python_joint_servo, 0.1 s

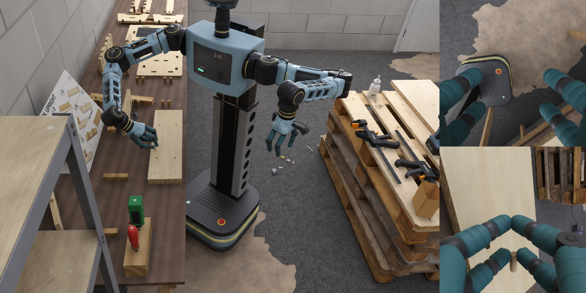R joints 72 38 -93 83 -58 80 90, 397 -92 96, -52 46 -72, -37 64 67, 0, tips 19 -8 131, 19 5 131, -19 11 132, -19 -9 131. L joints 91 111 -75 128 -80 103 11, 289 435 280, 0 0 -100, 99 -14 0, 54, tips 19 35 131, 19 -35 131, -19 -35 131, -19 35 131. Torso joints 734. Base. Camera 1245 798 1105, -64 -42 -65, -58 82 5
right.servo_j([1.250, 0.670, -1.629, 1.440, -1.013, 1.395, 1.578])
right.gripper.move(0.000)
right.move_thumb(0.019, -0.008, 0.131)
right.move_index(0.019, 0.005, 0.131)
right.move_middle(-0.019, 0.011, 0.132)
right.move_ring(-0.019, -0.009, 0.131)
left.servo_j([1.593, 1.936, -1.305, 2.241, -1.397, 1.796, 0.183])
left.gripper.move(0.054)
left.move_thumb(0.019, 0.035, 0.131)
left.move_index(0.019, -0.035, 0.131)
left.move_middle(-0.019, -0.035, 0.131)
left.move_ring(-0.019, 0.035, 0.131)
torso.move(0.734)
base.move(0.000, 0.000, 0.000)

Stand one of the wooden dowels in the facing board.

right.servo_j([1.239, 0.657, -1.630, 1.397, -0.943, 1.399, 1.726])
right.move_thumb(0.019, -0.006, 0.130)
right.move_index(0.019, 0.001, 0.129)
right.move_middle(-0.019, 0.004, 0.129)
right.move_ring(-0.019, -0.003, 0.129)
left.gripper.move(0.055)
left.move_thumb(0.019, 0.035, 0.132)
left.move_middle(-0.019, -0.036, 0.132)
left.move_ring(-0.019, 0.036, 0.131)
